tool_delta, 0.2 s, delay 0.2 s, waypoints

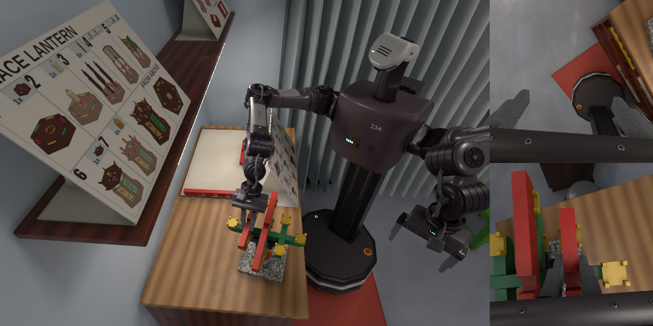R -14 774 497, -12 91 -41, -96 1 29, 19. L 412 628 324, -1 100 -1, -70 0 71, 110. Base. Camera 1806, -2 69 72, 100 3 0

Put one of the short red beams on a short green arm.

R500500500500500500517 L500500500500499500500 B500500500
